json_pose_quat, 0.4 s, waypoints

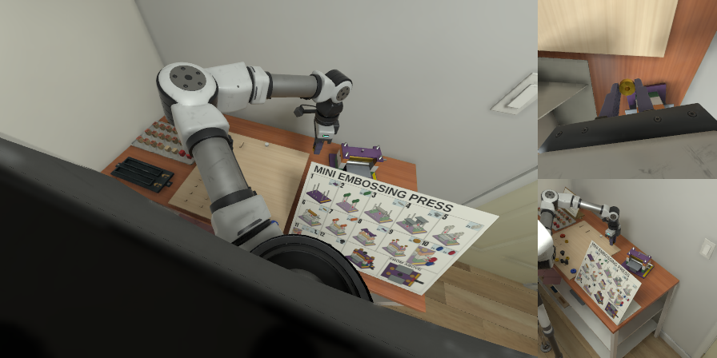R 730 39 158, -1 -1 -100, 96 29 -1, 26. Base. Head 22 56. Camera 236 27 642, 52 21 -83, 37 -93 0
{"arm": {"position": [0.730, 0.039, 0.158], "rotation": [0.002, -0.594, -0.804, 0.006], "gripper": 0.026}, "base": [0.000, 0.000, 0.000], "head": [0.383, 0.978]}

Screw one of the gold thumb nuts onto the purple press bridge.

{"arm": {"position": [0.802, -0.034, 0.160], "rotation": [-0.001, -0.607, -0.795, 0.001], "gripper": 0.012}, "base": [0.000, 0.000, -0.001]}
